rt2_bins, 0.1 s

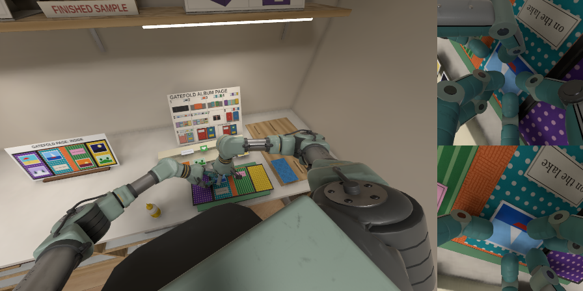R 408 -225 25, 3 10 -99, 26 96 10, 36, tips 0 -26 132, 22 13 133, -23 13 133. L 418 -186 35, -20 -73 -66, -75 54 -37, 14, tips 0 15 147, 13 -7 147, -14 -8 147. Base. Head -29 49. Camera 94 -40 685, 58 -31 -75, -48 -88 0

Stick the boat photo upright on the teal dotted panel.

0 126 123 135 128 128 128 190 128 128 128 128 128 128 128 128 128 128 126 130 128 128 128 216 128 128 128 128 128 128 128 128 128 128 128 128 128 128
